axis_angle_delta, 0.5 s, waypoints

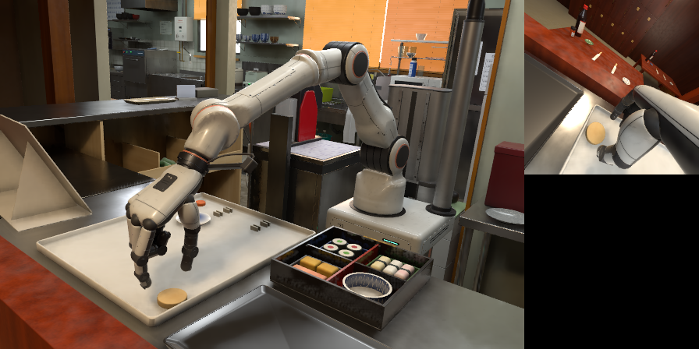R 827 -68 995, -1 0 -100, 100 -7 -1, 43, tips 21 22 177, 21 111 178, 9 62 106, -14 57 94, -30 56 85. Base. Camera 1295 524 1407, -75 -60 -28, -64 77 5

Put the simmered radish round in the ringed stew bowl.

position: 0.4 1.3 -2.4; rotation: -0.11 -0.35 -0.93 0.5; gripper: 4.3; thumb: 0.0 0.0 0.0; index: 0.0 0.0 0.0; middle: 0.0 0.0 0.0; ring: 0.0 0.0 0.0; little: 0.0 0.0 0.0
base: 0.0 0.0 0.0
